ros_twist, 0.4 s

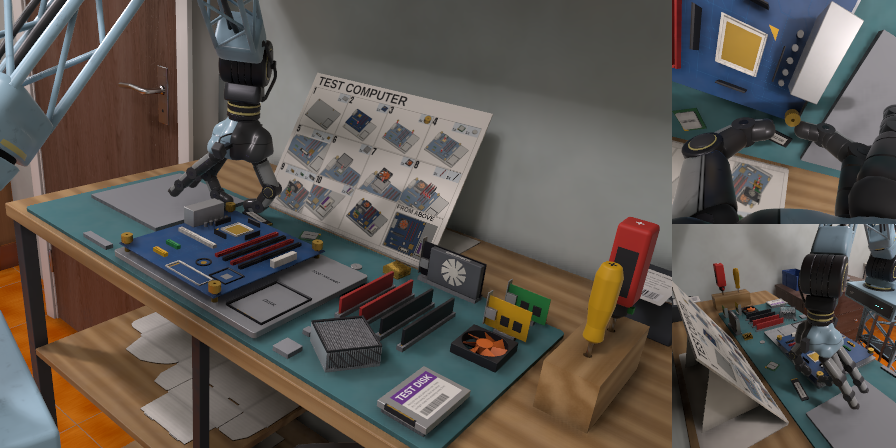R 646 432 43, -2 3 -100, -53 85 4, 23, tips 0 -23 158, 30 125 157, 0 23 160, -30 124 157. Base. Camera 79 -598 514, 57 72 -39, 80 -59 8

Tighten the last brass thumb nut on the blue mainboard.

twist: {linear: {x: -0.069, y: 0.015, z: -0.001}, angular: {x: 0.00, y: 0.00, z: 0.00}}
gripper: {position: 0.022}
thumb: {thumb_x: 0.000, thumb_y: 0.000, thumb_z: 0.000}
index: {index_x: 0.000, index_y: 0.000, index_z: 0.000}
middle: {middle_x: 0.000, middle_y: 0.004, middle_z: 0.000}
ring: {ring_x: 0.000, ring_y: 0.000, ring_z: 0.000}
cmd_vel: {linear: {x: 0.001, y: 0.000}, angular: {z: -0.006}}
